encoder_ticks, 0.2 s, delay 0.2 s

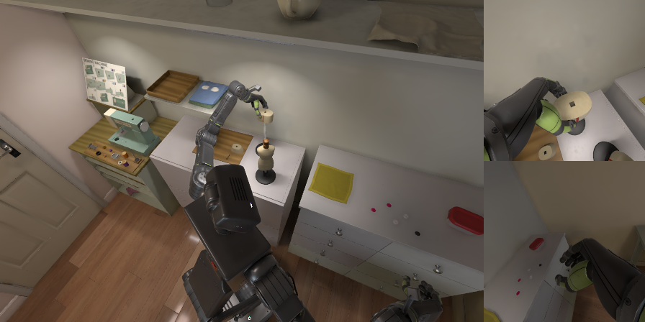R joints 5 48 49 130 53 -94 78, 404 -460 339, 70 42 -58, 51 -86 -1, 27, tips 15 26 124, 21 68 126, 4 68 125, -12 68 121, -28 71 110. L joints 61 60 -18 77 66 -93 38, 544 468 315, 10 -45 -89, -88 -46 14, 52, tips 15 -13 124, 24 -80 126, 6 -80 125, -10 -43 56, -22 -42 51. Torso joints 472. Base. Camera -50 -282 1147, 30 53 -80, 82 -57 -7
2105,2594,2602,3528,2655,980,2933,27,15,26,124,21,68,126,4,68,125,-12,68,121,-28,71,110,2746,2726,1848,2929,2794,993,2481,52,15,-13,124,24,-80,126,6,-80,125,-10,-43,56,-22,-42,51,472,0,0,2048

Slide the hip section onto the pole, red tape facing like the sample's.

2105,2594,2601,3528,2654,980,2933,27,15,26,124,21,69,126,4,68,125,-12,68,121,-28,71,110,2563,2747,1892,2977,2811,1115,2486,37,18,-35,120,23,-67,123,6,-69,122,-11,-43,56,-22,-42,51,472,0,0,2048
